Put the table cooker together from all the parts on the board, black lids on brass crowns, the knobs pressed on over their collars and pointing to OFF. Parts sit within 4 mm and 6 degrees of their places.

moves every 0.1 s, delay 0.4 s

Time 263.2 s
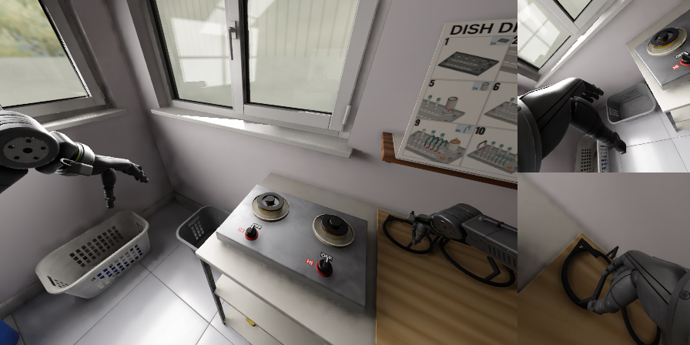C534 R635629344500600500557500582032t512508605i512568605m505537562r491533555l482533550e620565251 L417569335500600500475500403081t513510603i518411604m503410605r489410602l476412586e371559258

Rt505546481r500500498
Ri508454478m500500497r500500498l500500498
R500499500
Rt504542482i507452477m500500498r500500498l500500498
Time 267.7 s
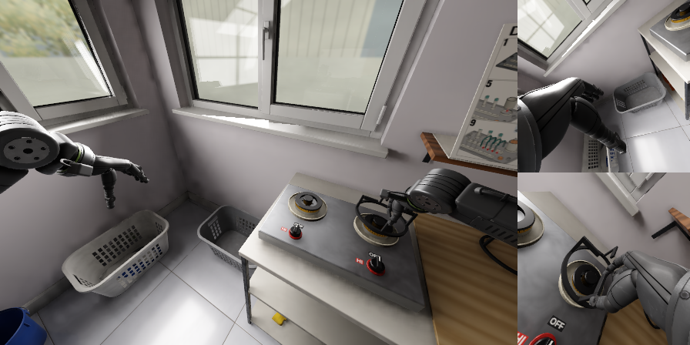C534 R598599339500600500548500588026t512514604i512569605m505538553r491536547l481535543e621555250 L417570335500600500475500403081t513510603i518411604m503410605r489410602l476412586e372559258

R504517503498500505500
R505523504498500506500
R504523503498500505500
R502519501499500503500
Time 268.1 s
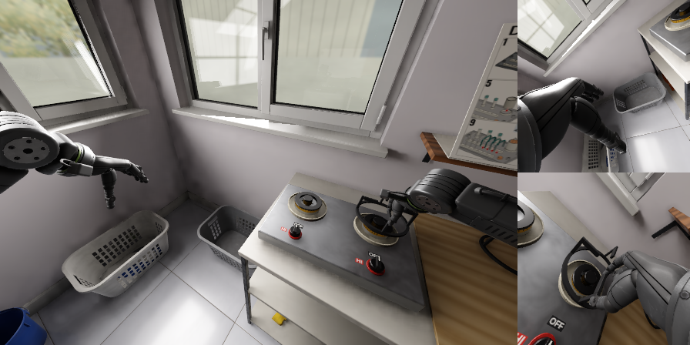C534 R598600339500600500548500588026t512514604i512569605m505538553r491536547l481535543e621555250 L417570335500600500475500403081t513510603i518411604m503410605r489410602l476412586e372559258

R500515499
R498511496502500500500
R497509495503500499500
R498508494505500498500
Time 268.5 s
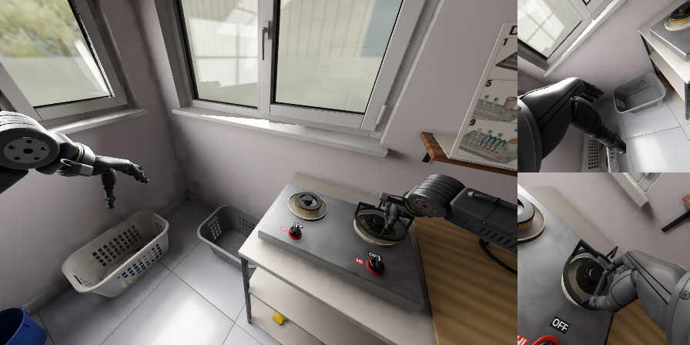C534 R599608340493600496548506588026t512514604i512569605m505538553r491536547l481535543e620558251 L417570335500600500475500403081t513510603i518411604m503410605r489410602l476412586e371559258

R498508494506500497500
R498508494507500497500
R498508495506500497500t503532489i506460486
R498505496t501512498i502485498
